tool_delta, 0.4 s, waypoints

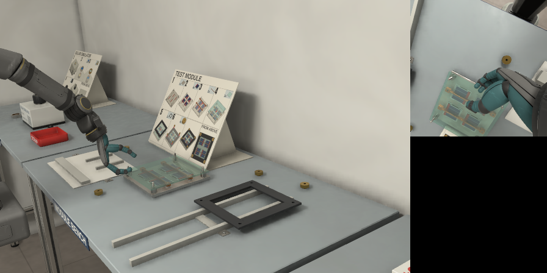R -257 478 1308, 90 41 12, -38 90 -20, 31, tips 13 18 104, 18 62 105, 3 62 105. Base. Camera 565, -2 30 95, 100 8 0

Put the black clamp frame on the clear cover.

R501500501500500500501t500499500i500500500m500500500 B500500500
